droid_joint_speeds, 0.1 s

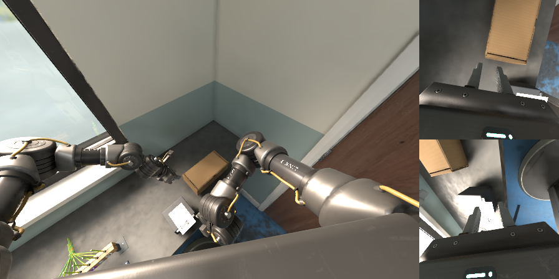R joints 62 -3 -124 126 -75 -70 92, 260 0 133, 32 37 -87, -71 -51 -48, 39. L joints 74 30 -113 104 -36 -26 95, 487 110 141, 24 -35 -91, -83 -56 0, 30. Torso joints 925. Base. Head -9 49. Camera 127 -13 817, 64 -10 -76, -15 -99 0

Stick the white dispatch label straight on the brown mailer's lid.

[0.34, -0.48, -0.79, -0.27, 1.64, -0.20, -0.68, 0.65, 0.00, -0.04, 0.00, -0.02, -0.02, 0.00, 0.03, 0.72, 0.000, 0.000, 0.000, 0.00, 0.00, 0.00]
